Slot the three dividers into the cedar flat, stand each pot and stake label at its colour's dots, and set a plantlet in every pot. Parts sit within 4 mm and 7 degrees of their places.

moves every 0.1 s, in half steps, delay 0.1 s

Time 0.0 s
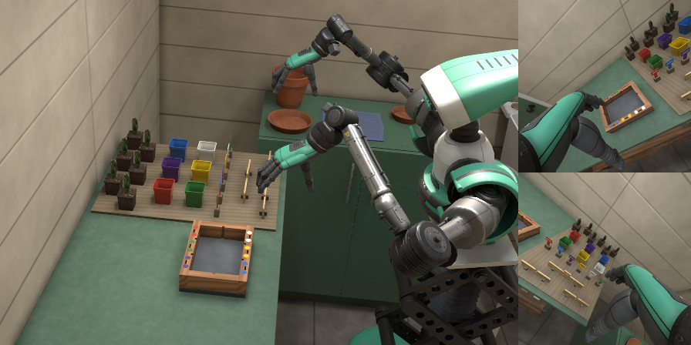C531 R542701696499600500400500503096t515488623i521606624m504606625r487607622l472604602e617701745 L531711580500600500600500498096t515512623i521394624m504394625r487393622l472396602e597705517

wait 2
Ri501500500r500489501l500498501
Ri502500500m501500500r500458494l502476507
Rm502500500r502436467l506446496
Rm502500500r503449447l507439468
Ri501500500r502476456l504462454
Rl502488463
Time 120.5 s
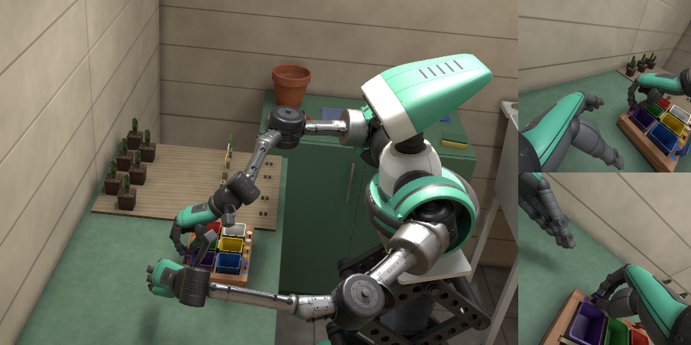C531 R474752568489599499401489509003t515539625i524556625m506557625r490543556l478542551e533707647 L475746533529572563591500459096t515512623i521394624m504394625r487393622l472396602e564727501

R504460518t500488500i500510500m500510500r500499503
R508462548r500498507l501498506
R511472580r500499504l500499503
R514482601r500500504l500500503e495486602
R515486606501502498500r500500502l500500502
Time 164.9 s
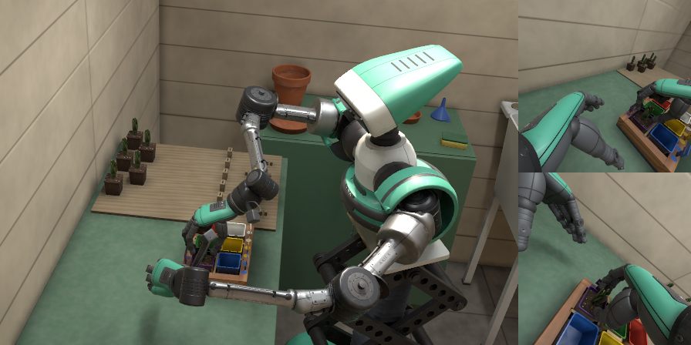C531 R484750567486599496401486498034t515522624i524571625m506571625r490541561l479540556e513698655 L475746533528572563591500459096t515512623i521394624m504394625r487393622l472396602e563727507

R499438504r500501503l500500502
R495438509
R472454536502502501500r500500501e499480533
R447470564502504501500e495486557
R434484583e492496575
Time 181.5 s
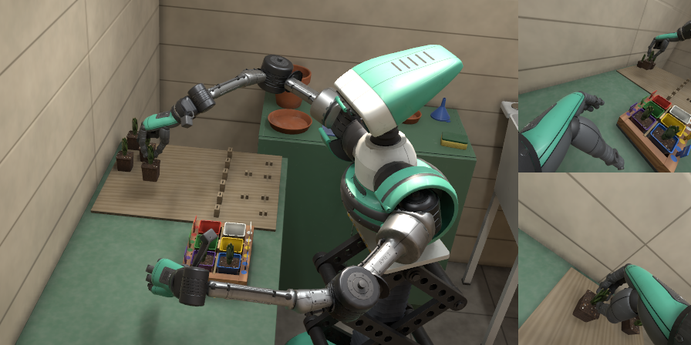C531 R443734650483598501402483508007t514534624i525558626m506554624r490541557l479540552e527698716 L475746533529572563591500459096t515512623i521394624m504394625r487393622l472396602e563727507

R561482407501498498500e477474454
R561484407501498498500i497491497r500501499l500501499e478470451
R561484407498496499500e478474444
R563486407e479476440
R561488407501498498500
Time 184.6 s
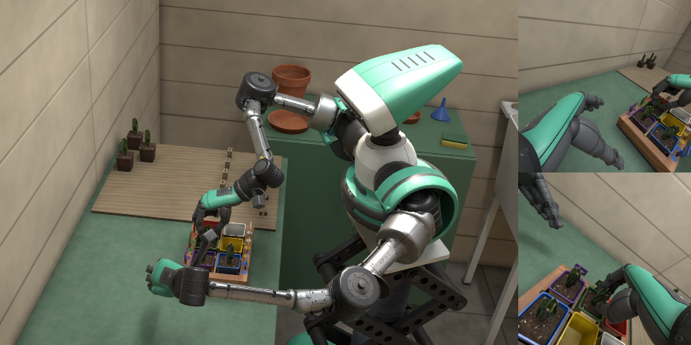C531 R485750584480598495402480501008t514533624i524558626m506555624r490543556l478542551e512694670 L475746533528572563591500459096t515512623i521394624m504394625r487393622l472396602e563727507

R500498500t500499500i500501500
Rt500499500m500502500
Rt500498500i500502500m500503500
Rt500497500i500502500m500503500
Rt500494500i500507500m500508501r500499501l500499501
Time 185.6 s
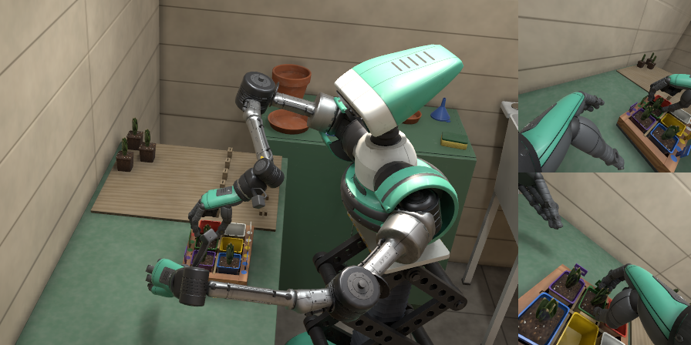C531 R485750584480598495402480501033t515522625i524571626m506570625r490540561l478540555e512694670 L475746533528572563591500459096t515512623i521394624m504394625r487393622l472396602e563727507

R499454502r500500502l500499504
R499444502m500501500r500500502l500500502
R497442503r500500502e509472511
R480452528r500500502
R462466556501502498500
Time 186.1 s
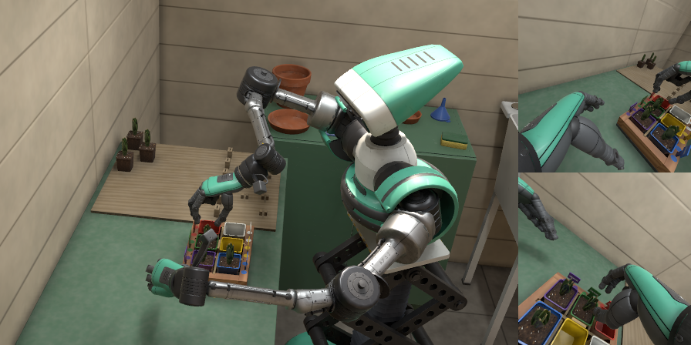C531 R485739584480598495402480501034t515522624i524571626m506571625r490540564l478539559e513689672 L475746533528572563591500459096t515512623i521394624m504394625r487393622l472396602e563727507

R450478578501502498500
R445488587e511504580
R442492590502502499500
R443494588
R443498588502502501500
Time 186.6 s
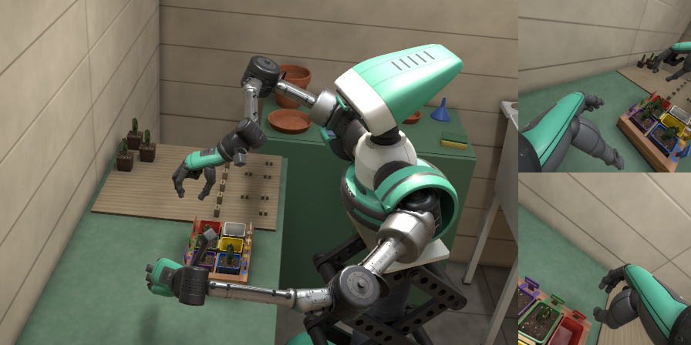C531 R472733604481598496402481503034t515522624i524571626m506572625r490540566l478539560e516689691 L475745533528572563591500459096t515512623i521394624m504394625r487393622l472396602e563727507

R441498588502504501500e523514566
R441498588e525510559
R441498588
R443496588502502501500
R443502588
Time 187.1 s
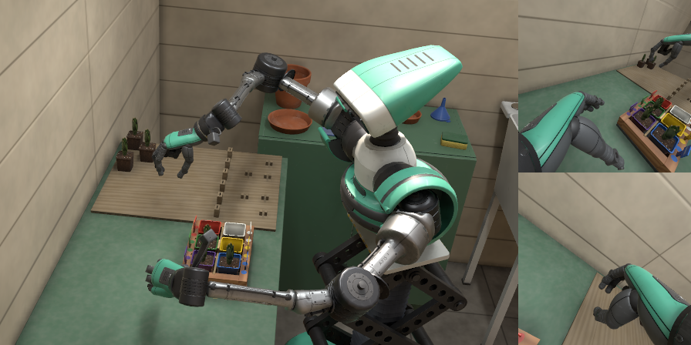C531 R457733628482598497402482504034t515522624i524571626m506572625r490540566l478539560e522694708 L475746533528572563591500459096t515512623i521394624m504394625r487393622l472396602e563728506

R441502588500502500500e523514537
R441502588500504500500e522510533
R443502588e517512528
R443504588502502499500e515514523
R443504588e512512518
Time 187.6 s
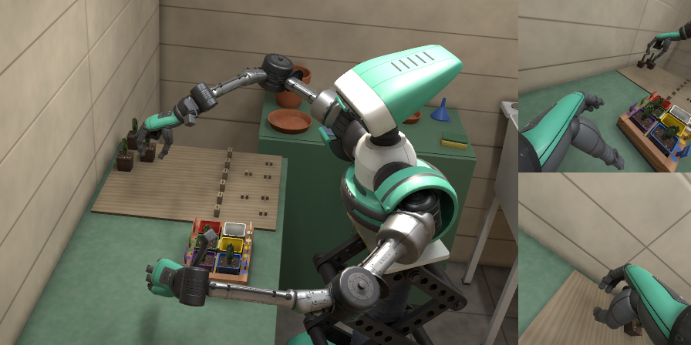C531 R440734654482598499402482506034t515522624i524571626m506572625r490540566l478539560e529699719 L475745533528572563591500459096t515512623i521394624m504394625r487393622l472396602e563727507

R443506588502502501500e509510513
R441508588e504510507
R441508588502504501500e501506502
R443512588
R444514582
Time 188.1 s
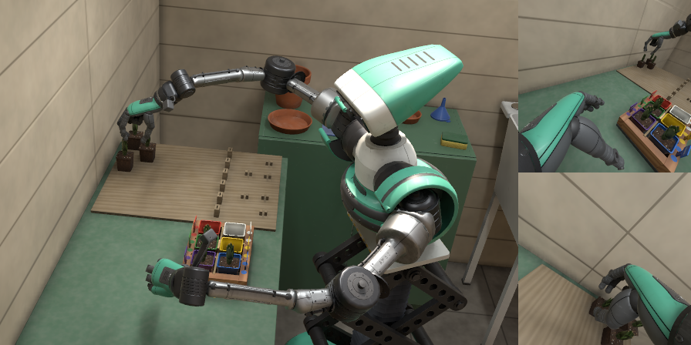C531 R426736676483599500402483508034t515522624i524571626m506572625r490540566l478539560e530701720 L475746533528572563591500459096t515512623i521394624m504394625r487393622l472396602e563727507

R457524565
R472528542501502502500
R486520519
hold
R502498499500500500500
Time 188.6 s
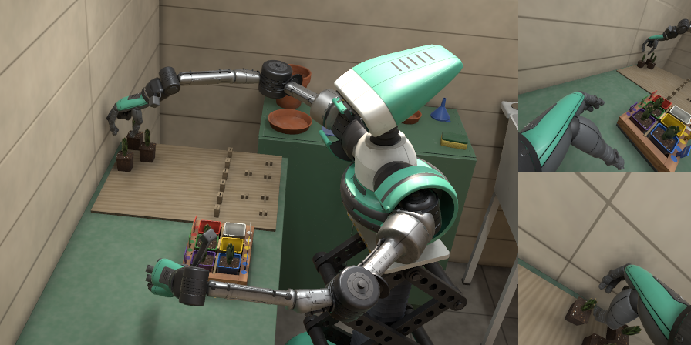C531 R416741691483599501402483509034t515522624i524571626m506572625r490540566l478539560e528704719 L475746533528572563591500459096t515512623i521394624m504394625r487393622l472396602e563727507

R502498499
hold
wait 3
R501500498
hold
hold
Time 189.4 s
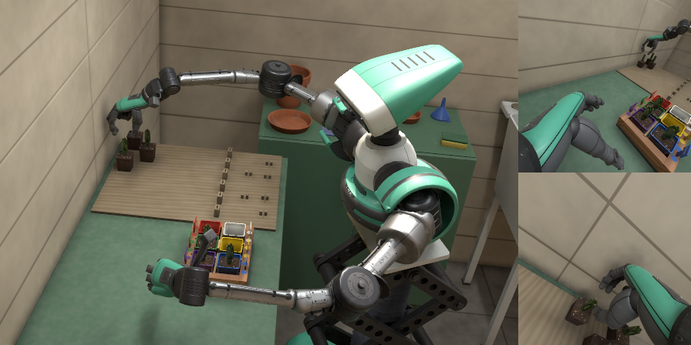C531 R416741691483599501402483509034t515522624i524571626m506572625r490540566l478539560e528704719 L475746533528572563591500459096t515512623i521394624m504394625r487393622l472396602e563727507

hold
R500514500t500504500i499493499m500496500
R501530498
R502540499t500504500m500496500
R500538500t500504500i500496500m500496500
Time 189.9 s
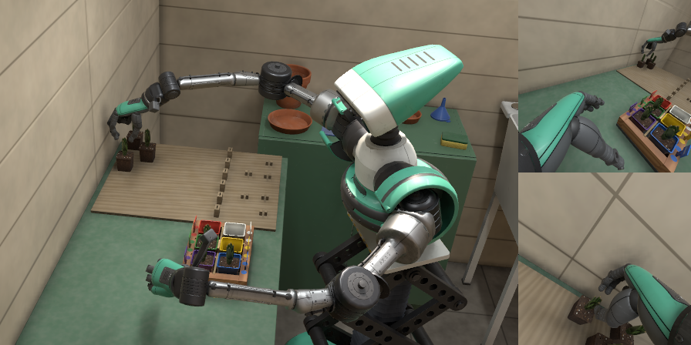C531 R416746691483599501402483509026t515525624i523565625m506568625r490540566l478539560e528705719 L475746533528572563591500459096t515512623i521394624m504394625r487393622l472396602e563727507

R500530500i500497500m500496500
R502518501t500503500i500497500m500496500
R502508501t500504500i500496500m500496500
Rt500504500m500496500
Rt500504500i500496500m500496500
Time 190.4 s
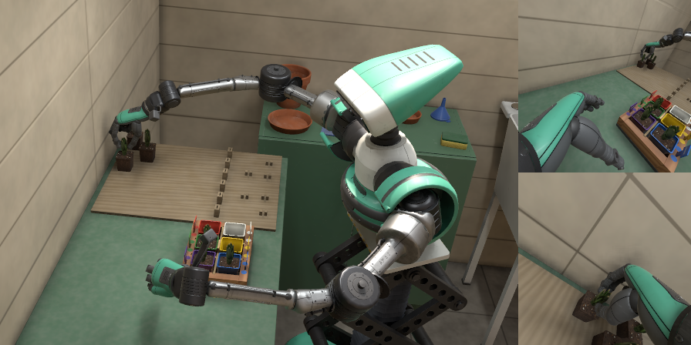C531 R416752691483599501402483509015t515530624i524560625m506562625r490540566l478539560e528707719 L475746533528572563591500459096t515512623i521394624m504394625r487393622l472396602e563727507

Rt500499500i500499500m500496500
Ri500501500m500495500
Rm500495500
Rm500495500
Rt500506499i500498499m500500499
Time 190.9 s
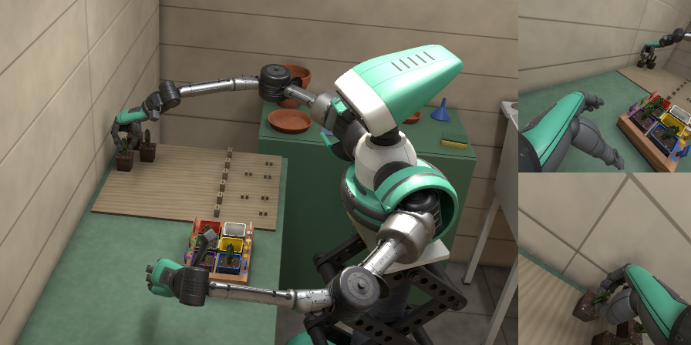C531 R416752691483599501402483509015t515529624i524561625m506556626r490540566l478539560e528707719 L475746533528572563591500459096t515512623i521394624m504394625r487393622l472396602e563727507

Rt500508498i500496499r500500498l501500498
R500496500m500500499r500500497
R500474500t501504499l501500497
R504450495r500500497e501478498
R519440474i499496499l500500498
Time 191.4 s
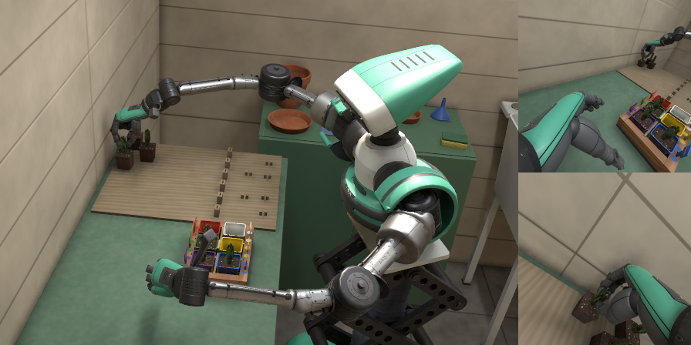C531 R416747690483599501402483509010t515533624i524560625m506556625r490540563l479539557e528705719 L475746533529572563591500459096t515512623i521394624m504394625r487393622l472396602e563727507

R540444451m500499499r500501498l500500498
R556448432500498500500t501504499m500498499r500501498
R563454422t501506499i499496499r500501498l500501498
R566460417501498498500t501507498i499495498m500498499r500501497l500501498
R569462415t501508498m500498499l500501498e502480494
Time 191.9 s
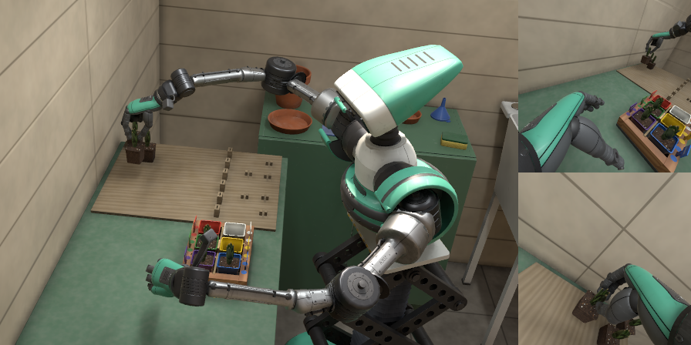C531 R428735675482598501402482508009t515533624i524559625m506555624r490541560l479540554e530702721 L475745533528572563591500459096t515512623i521394624m504394625r487393622l472396602e563727507

R569464413501498498500t501509498i499494498m500497499r500501498l500501498e500476492
R569466413r499501498l500501498e494476486
R569472413499498498500t501509497i499493498e489480480
R568468411t501510497i498492498m500497499r500501499e489474478
R570472411501498498500
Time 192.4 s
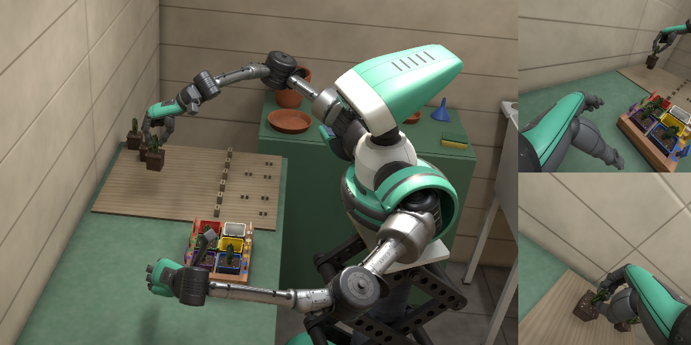C531 R446726651483599501402483506008t515534624i524559625m506555624r490542557l478541551e530696719 L475746533529572563591500459096t515512623i521394624m504394625r487393622l472396602e563727507

R570470411501498498500
R572474412501496498500
R571476414e482468454
R569480413e482464445
R570482411e480466436
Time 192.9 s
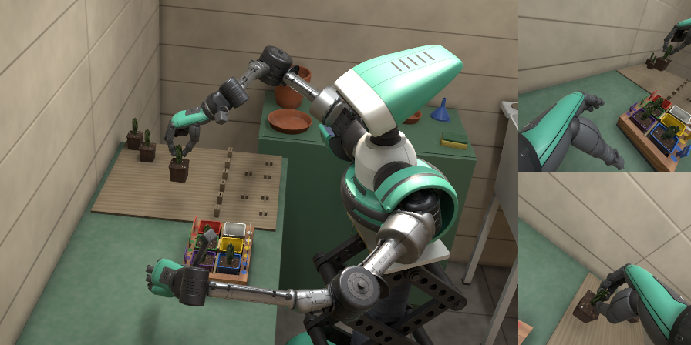C531 R465719628483599501402483504008t515534624i524559626m506554624r490543556l478541551e525689709 L475746533529572563591500459096t515512623i521394624m504394625r487393622l472396602e563727507

R570486411500498500500e482468435
R570488411e486468430
R572494412501498498500e488472424
R572498412499496498500e489480420
R570508411e494480417
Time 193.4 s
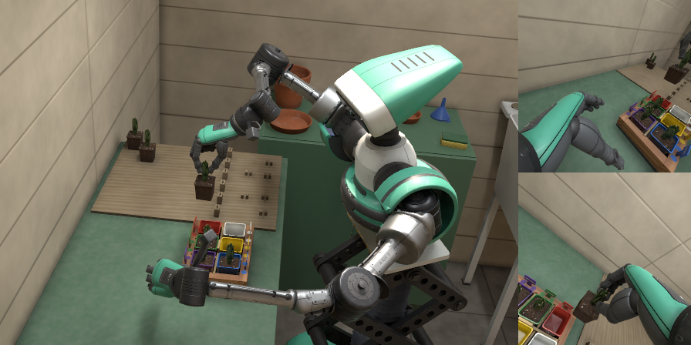C531 R484716603484599500401484503008t515534624i524559626m506554624r490543556l478541551e520680690 L475746533529572563591500459096t515512623i521394624m504394625r487393622l472396602e563728507

R569520415
R565540422500498500500
R553560434
R532570459
R515564483e492520477
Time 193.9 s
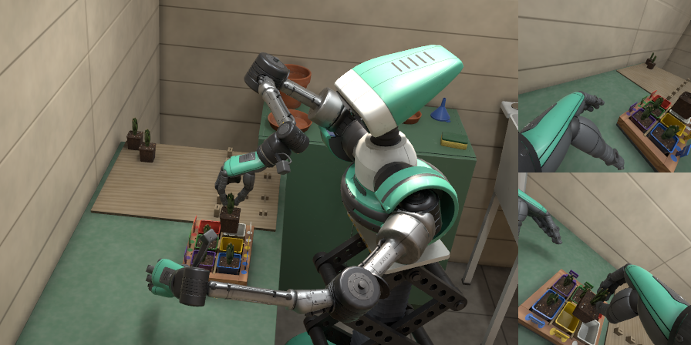C531 R500727582484599500401484501008t515534624i524559626m506554624r490543556l478541551e518679668 L475746533528572563591500459096t515512623i521394624m504394625r487393622l472396602e563727507

R505538497e496510493
R502512501e498504499
Re499500502
hold
R500498500500498500500
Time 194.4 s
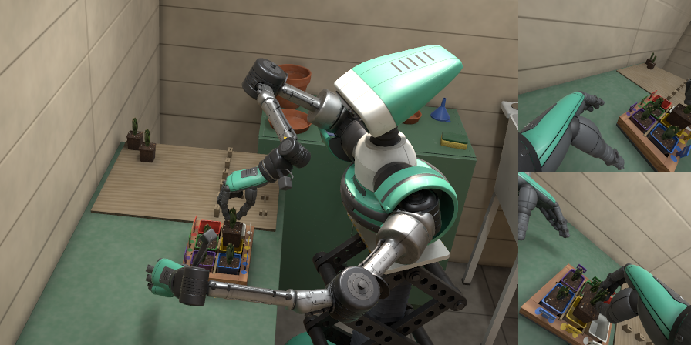C531 R501734581484599500401484501008t515534624i524559626m506554624r490543556l478541551e517682665 L475745533528572563591500459096t515512623i521394624m504394625r487393622l472396602e563728506

R501502502497496503500
R505506505493494504500
R504514507493494504500t502510498i499492497
R505526505495494505500
R503542503
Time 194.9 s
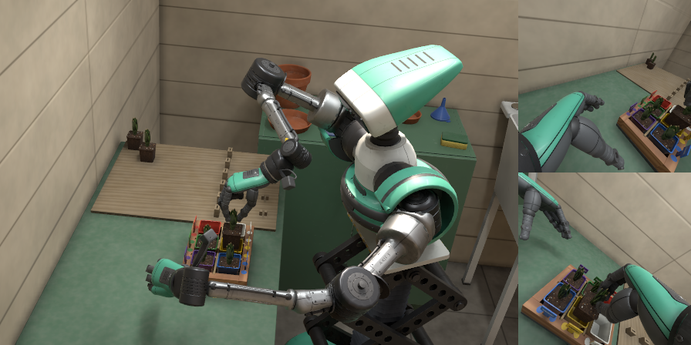C531 R501736582481598495402481498008t515533624i524558625m506554624r490543556l478541551e516682668 L475746533528572563591500459096t515512623i521394624m504394625r487393622l472396602e563727507

R502556501498498499500e493516496
R500556500
R502546501
R502528501
hold
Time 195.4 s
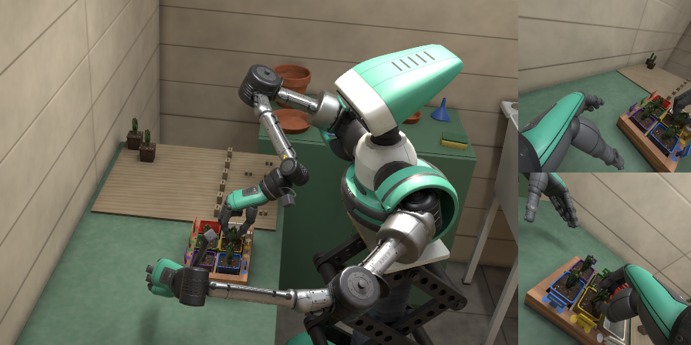C531 R501749582481598494402481496008t515533625i524558625m506554624r490543556l478541551e514687667 L475746533528572563591500459096t515512623i521394624m504394625r487393622l472396602e563727507

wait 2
Rt501505499i499496499m500499500
R500498500t499500500i500499500m500499500
Rt500499500i500501500m500501500
Rt500498500i500502500m500502500
Rt500498500i500502500m500503500
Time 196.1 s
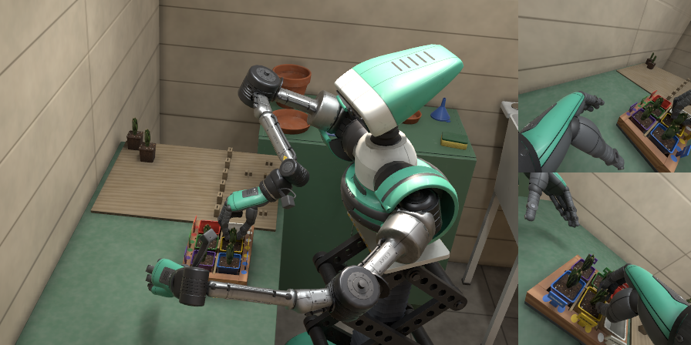C531 R501749582481598494402481496010t514532625i524560626m506555625r490543556l478541551e514688667 L475746533528572563591500459096t515512623i521394624m504394625r487393622l472396602e563727507

Rt500497500i500503500m500503500
Rt500493500i500508500m500511500r500499502l500499501
Rt501491500i499510500m500513501r500498506l501498505
Rt501493500m500511501l500499504
R502496501r500499503l500499503
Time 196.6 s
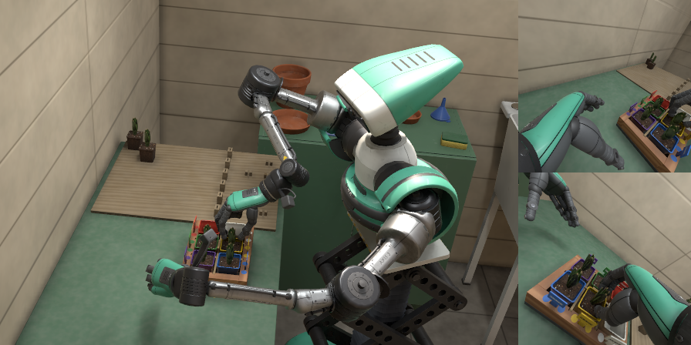C531 R501749582481598494402481496032t515523625i524570626m506569625r490541561l479540555e514688667 L475746533528572563591500459096t515512623i521394624m504394625r487393622l472396602e563727507

R502476501m500502500r500500502l500500502
R500454500r500500502
R499442502
R495442509500502500500r500500502l500500502
R478454535r500500502e509480544
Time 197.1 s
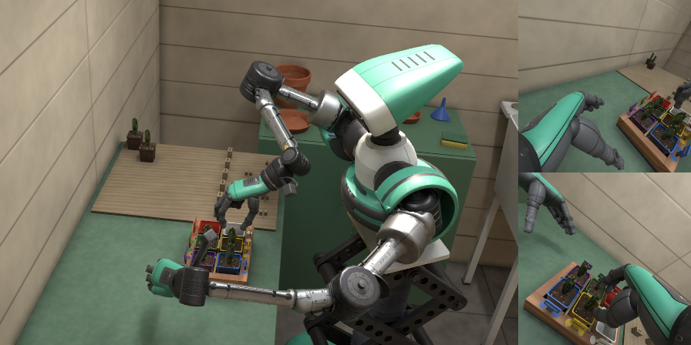C531 R501740582481598494402481496034t515522625i523572626m506571625r490541564l478540557e515685668 L475746533528572563591500459096t515512623i521394624m504394625r487393622l472396602e563727507

R461470566502502501500t500501500e507490574
R450484586502502499500r500500501l501500501e508502593
R448488592501502498500
R448492593501504498500
R446494593
